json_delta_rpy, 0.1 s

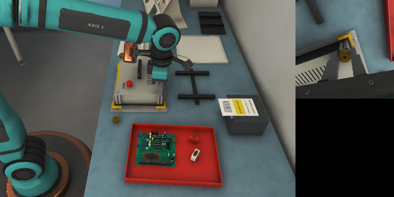R 552 180 72, 0 0 -100, -3 -100 0, 24. Camera 582 -466 671, -8 70 -70, 99 11 0

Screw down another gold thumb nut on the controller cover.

{"arm": {"position": {"x": 0.0, "y": -0.1, "z": 0.0}, "rotation": {"roll": 0.0, "pitch": 0.0, "yaw": -11.4}, "grip": 0.00}}
